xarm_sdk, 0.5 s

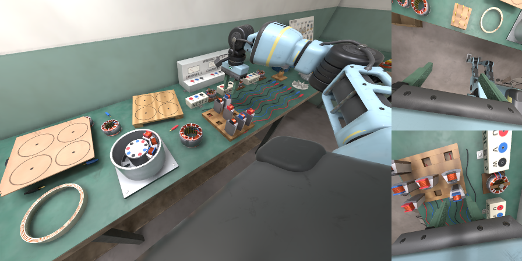R 557 -512 128, 1 0 -100, 100 -2 1, 44. L 279 432 434, 0 0 -100, 0 -100 0, 110. Base. Head -36 48. Camera 193 -46 462, 54 -39 -74, -59 -81 0
right.set_servo_cartesian([557.3, -512.2, 127.8, 179.5, -0.1, 88.7])
right.set_gripper_position(338)
left.set_servo_cartesian([278.9, 432.3, 433.7, -180.0, -0.2, 0.0])
left.set_gripper_position(850)
base.move(0.0, 0.0, 0.0)
head.move(-36.0, 48.0)

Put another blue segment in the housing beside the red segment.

right.set_servo_cartesian([558.5, -511.8, 103.8, 179.5, -0.1, 88.7])
left.set_servo_cartesian([278.9, 432.4, 433.6, -180.0, -0.2, 0.0])
base.move(-0.1, -0.1, 0.0)
